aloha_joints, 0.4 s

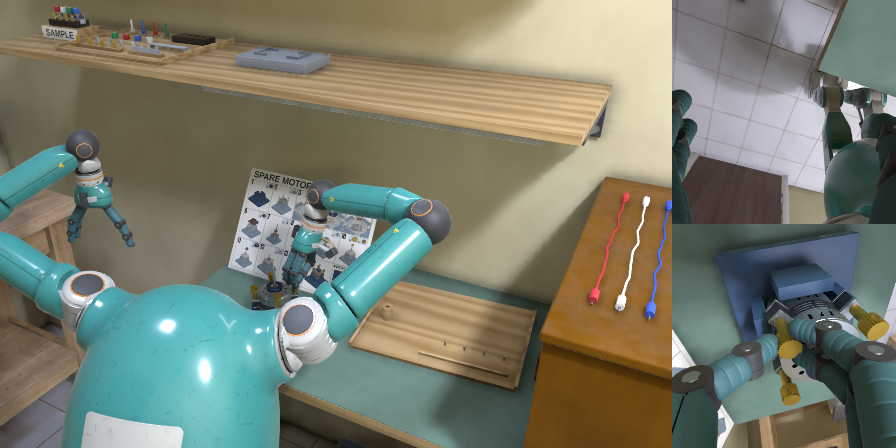R joints 147 75 -103 116 -50 70 82, 412 -115 982, -12 27 -96, -92 32 21, 6, tips 0 -12 145, 12 11 146, -12 13 147. L joints 125 109 -53 121 -51 116 -37, 320 341 1095, 0 0 -100, 0 -100 0, 126, tips 0 75 145, 12 -74 147, -12 -74 147. Torso joints 376. Camera -834 -500 1815, 86 20 -46, 22 -98 0
[2.173, 1.899, -0.932, 2.118, -0.892, 2.016, -0.648, 1.00, 0.000, 0.075, 0.145, 0.012, -0.074, 0.147, -0.012, -0.074, 0.147, 2.564, 1.317, -1.802, 2.032, -0.865, 1.228, 1.423, 0.05, 0.000, -0.012, 0.145, 0.012, 0.011, 0.146, -0.012, 0.013, 0.147, 0.376]

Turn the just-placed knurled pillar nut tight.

[2.173, 1.901, -0.932, 2.117, -0.893, 2.016, -0.650, 1.00, 0.000, 0.075, 0.145, 0.012, -0.074, 0.147, -0.012, -0.074, 0.147, 2.646, 1.299, -1.910, 2.026, -0.820, 1.191, 2.070, 0.00, 0.000, -0.002, 0.141, 0.012, 0.006, 0.144, -0.012, 0.000, 0.142, 0.376]
